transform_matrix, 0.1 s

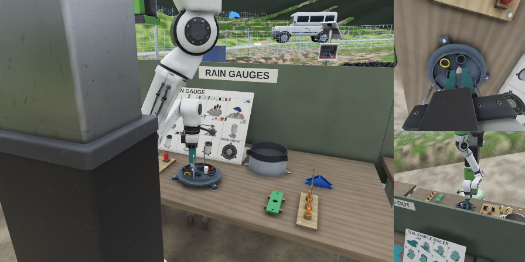R 597 117 69, 0 0 -100, 94 33 0, 16. Base. Camera -340 -272 548, 88 35 -33, 36 -93 0
matrix: -0.329 0.944 0.000 0.597 0.944 0.329 0.000 0.117 0.000 0.000 -1.000 0.069; gripper: 0.016
base: 0.000 0.000 0.000

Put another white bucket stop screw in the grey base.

matrix: -0.328 0.945 0.001 0.597 0.945 0.328 0.000 0.117 -0.001 0.001 -1.000 0.064; gripper: 0.012
